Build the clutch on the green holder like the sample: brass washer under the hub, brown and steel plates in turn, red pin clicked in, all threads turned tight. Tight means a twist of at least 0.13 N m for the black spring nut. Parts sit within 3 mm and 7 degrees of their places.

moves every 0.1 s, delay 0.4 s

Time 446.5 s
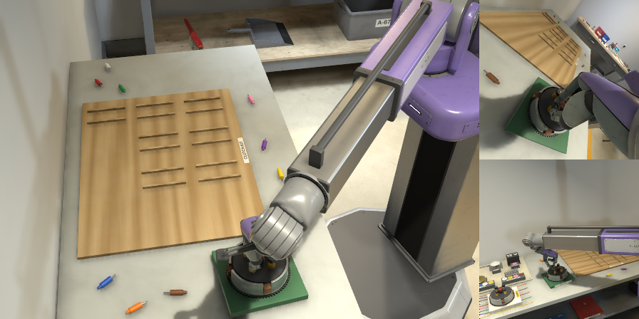C542 R506723426501600500483500598000t516535622i517561622m507533570r492529564l483531557e528671421

R501498502500436501500t499492500i499507501m500501507r500500504l500501504
R501498502499436501500t499494500m500502511r499499506l500500505
R500498502499436500500i499503500m500501507r499501509l500501510
R501498501499436500500m500500507l500501505
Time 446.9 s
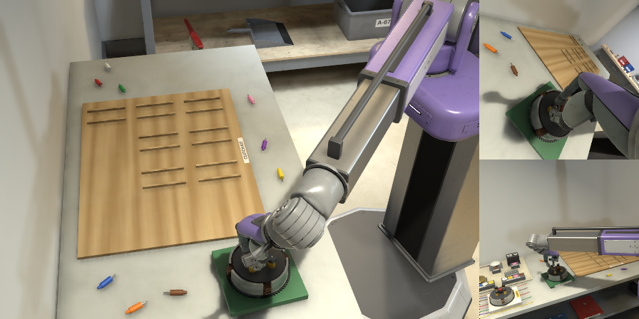C542 R506723426501600500439500579000t516532622i517563622m507533570r492529564l482530557e538671428

R500499501498435500500m499502507l500501503
R500498502498438500500r500501503l500501502
R499498503498440500500m500501503r500502504l500501505
R499498502498441500500m500501502l500501505
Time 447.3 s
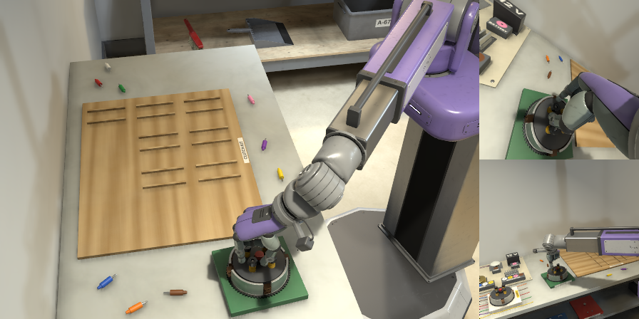C542 R507723426501600502400501505011t515526622i516569623m507534579r492528571l482531562e547670450

R499498501498440500500
R499498501498438499500
R499498501499437499500
R499498500499435498500
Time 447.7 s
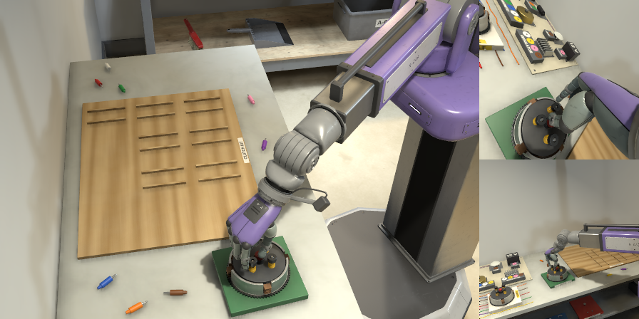C542 R507723426500600502430502429011t515526622i515569623m506536586r492530576l482532567e539670467

R500498500499435498500
R499498501499435498500
R500498501500435499500
R500499501501437499500
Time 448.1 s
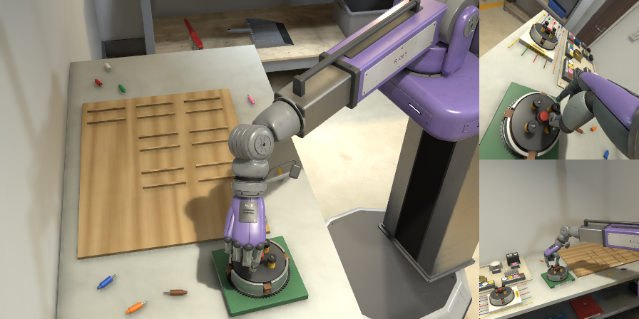C542 R507723427498600501504501400012t515526622i515569623m506536587r492532578l482532570e521670471

R500500501501439499500
R499501501501455498500
R500500501501475498500
R500499502501491499500
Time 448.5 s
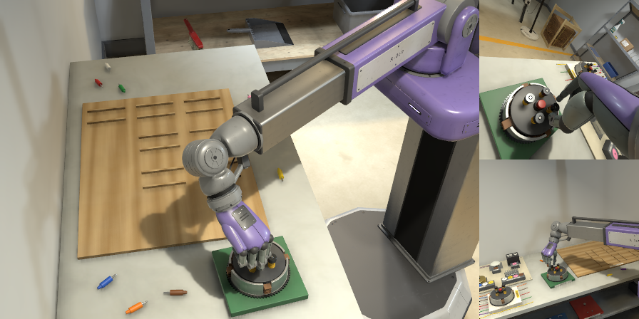C542 R507723426498600499579501439012t515526622i515569623m506536587r492532578l482532570e502671458

hold
hold
hold
hold
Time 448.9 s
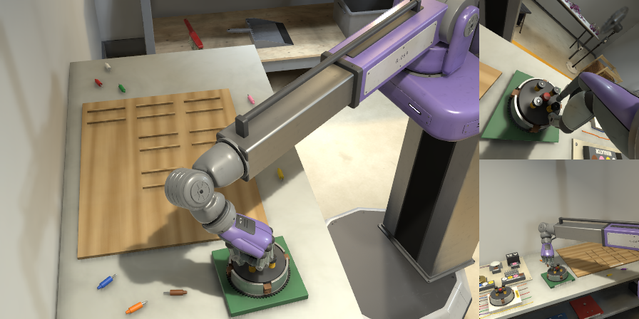C542 R506724426499600499600500494012t515526622i515569623m506536587r492532578l482532570e496672442

R501499501t500503500i500499500
Rt500505500i500497500
R501499501500501500500t500505500i500497500
Rt500504500i500496500
R501499501500501500500t500504500i500496499
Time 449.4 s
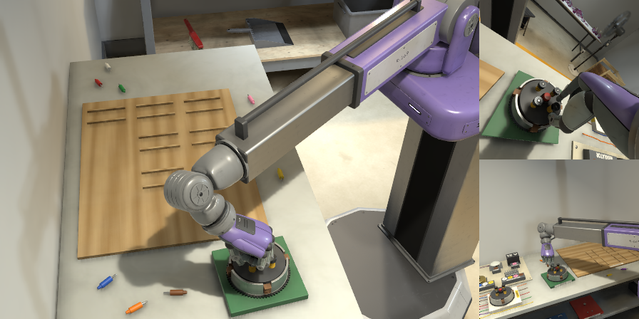C542 R506724426500600500600500498012t515526622i515569623m506536587r492532578l482532570e496672441

R501499501500501500500t500504500i501495499
R500498501500502500500t500499500i500498500
R500498502500502500500t500499500i500502501
R500499502500504500500t501505498m500500499
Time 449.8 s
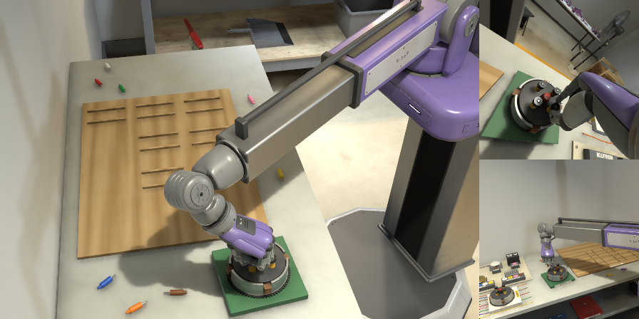C542 R507724426500600500600500497004t515531622i515565623m506536587r492532578l482532570e496672441

R501499502500507500500t501514496i501493499m500499496r500499496l501499498
R501499501500515500500t502521493i502484496m500498496l501499496
R501499501500524500500i502484496m500498496r500499496l502499496
R501499501499539500500t503521493i503484496m500498496r500499496l502500496
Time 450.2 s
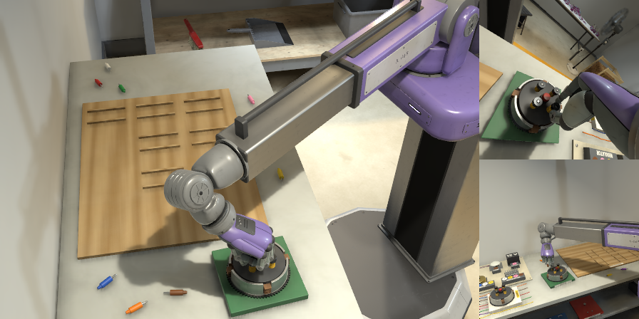C542 R507724426500600500600500495004t515531622i516564622m506536587r492532578l482532570e496671442

R501499501499553501500m501498496r500499496l502500496
R501499502499562501500i502485496m501499496r500499496l501499496
R501499502500563500500t504521492m500499496r500499496l500499496
R501499501499564500500m500499496r500499496l500499496
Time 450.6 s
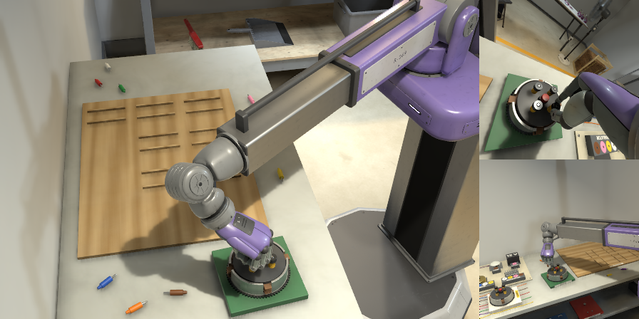C542 R506724426500600501596500472000t515535622i516561622m506534582r492531575l483531566e497672446

R501499501499564501500t505521491m500499496r500499496
R502499501499565501500i502486496m500499496r500499496l500500498
R501499501499564501500m500500496r500500496l500501498
R501499501499562501500
